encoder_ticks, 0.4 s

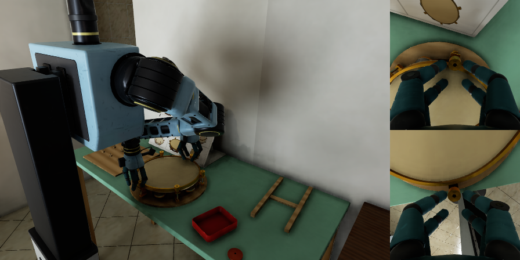R joints 59 -3 -113 102 -125 78 35, 200 80 81, 0 0 -100, -19 -98 0, 24, tips 18 -20 131, 19 20 131, -19 20 131, -19 -20 131. L joints 64 18 -93 69 -111 71 -19, 498 75 82, 0 0 -100, 27 -96 0, 25, tips 19 21 131, 19 -21 131, -19 -20 131, -19 20 131. Torso joints 862. Base. Camera -268 -658 651, 68 62 -38, 67 -74 0
2723,2017,758,3204,621,2934,2451,24,18,-20,131,19,20,131,-19,20,131,-19,-20,131,2772,2251,995,2834,789,2861,1829,25,19,21,131,19,-21,131,-19,-20,131,-19,20,131,862,0,0,2048

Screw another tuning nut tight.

2857,1996,667,3237,711,2822,1790,24,18,-20,131,19,21,131,-19,21,131,-19,-20,131,2737,2195,1070,2749,746,2892,2532,25,19,20,131,19,-21,131,-19,-21,131,-19,20,131,862,0,0,2048
